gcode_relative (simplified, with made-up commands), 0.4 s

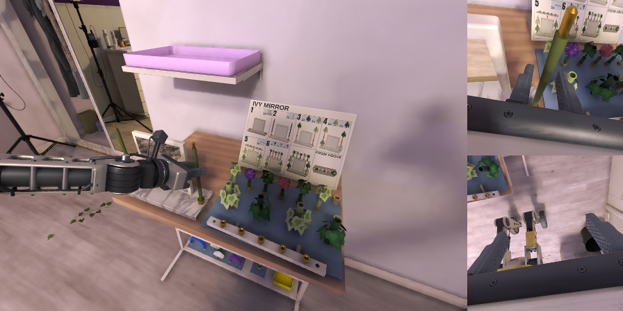R 388 -300 413, 0 0 -100, 0 -100 0, 110. L 496 286 164, 85 -27 -46, -31 -95 0, 32. Base. Head 21 35. Camera 123 32 516, 77 29 -57, 36 -93 0

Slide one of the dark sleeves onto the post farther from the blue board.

T2 G91 G1 X-30.3 Y1.8 Z12.9 A0.0 B0.0 C2.2 S36.1
